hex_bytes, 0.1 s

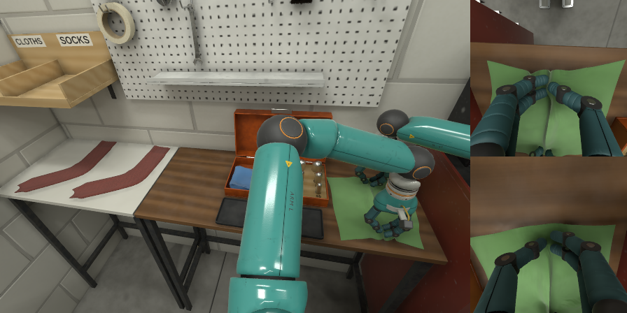R 406 579 585, 6 99 11, 97 -3 -23, 4, tips 0 -11 145, 12 10 147, -12 9 146. L 359 581 398, 2 100 0, -97 2 24, 0, tips 0 7 142, 12 -8 145, -12 -8 145. Base. Camera 596, -4 61 79, 100 7 0

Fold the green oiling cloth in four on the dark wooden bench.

800800800800800800FFF8008008008007EE8028007F2803800800800800800800FFF8008008008008008008008137FD800800800
